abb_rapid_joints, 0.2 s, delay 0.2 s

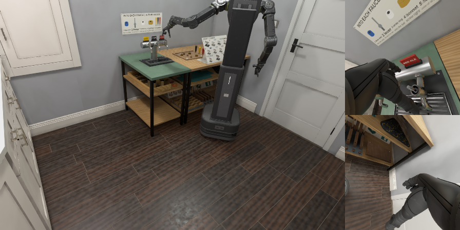R joints -40 14 -1 83 -1 -11 2, 163 -300 721, -7 -18 -98, 99 13 -10, 81, tips 13 -10 103, 18 89 104, 3 90 105, -11 90 102, -24 88 86. L joints -48 42 61 84 38 -59 39, 146 751 1036, 0 0 -100, -22 -97 0, 59, tips 13 9 104, 13 -88 104, 6 -37 62, -8 -34 55, -18 -33 50. Torso joints 925. Base. Camera -2115 144 1515, 82 17 -55, 24 -97 5
T_ROB_R: MoveAbsJ [-39.6,13.5,-0.5,83.0,-1.1,-11.2,1.8], vmax, fine, tool0;
T_ROB_R: g_MoveTo 80.6;
T_ROB_R: Set_thumb [12.7,-10.4,103.3];
T_ROB_R: Set_index [17.7,89.0,104.2];
T_ROB_R: Set_middle [3.4,89.7,105.3];
T_ROB_R: Set_ring [-10.5,90.0,102.2];
T_ROB_R: Set_little [-23.6,87.9,85.7];
T_ROB_L: MoveAbsJ [-47.6,42.3,60.5,84.5,37.9,-58.7,38.6], vmax, fine, tool0;
T_ROB_L: g_MoveTo 59.1;
T_ROB_L: Set_thumb [13.0,9.1,103.7];
T_ROB_L: Set_index [12.6,-88.4,103.7];
T_ROB_L: Set_middle [5.7,-36.9,62.1];
T_ROB_L: Set_ring [-8.1,-33.6,55.3];
T_ROB_L: Set_little [-18.2,-32.8,50.3];
Set_torso [924.6];
Set_base [0.0,0.0,0.0];

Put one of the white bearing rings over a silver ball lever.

T_ROB_R: Set_thumb [12.5,-10.3,103.3];
T_ROB_R: Set_index [17.8,89.0,104.3];
T_ROB_R: Set_middle [3.3,89.6,105.3];
T_ROB_R: Set_ring [-10.6,89.9,102.2];
T_ROB_R: Set_little [-23.7,87.8,85.8];
T_ROB_L: MoveAbsJ [-48.0,41.0,60.3,87.5,37.3,-59.4,39.3], vmax, fine, tool0;
T_ROB_L: g_MoveTo 54.1;
T_ROB_L: Set_thumb [12.6,4.5,104.2];
T_ROB_L: Set_index [12.1,-80.1,102.8];
T_ROB_L: Set_middle [5.6,-37.0,62.1];
T_ROB_L: Set_ring [-8.1,-33.5,55.3];
T_ROB_L: Set_little [-18.1,-32.8,50.4];
Set_base [0.2,-0.1,0.0];
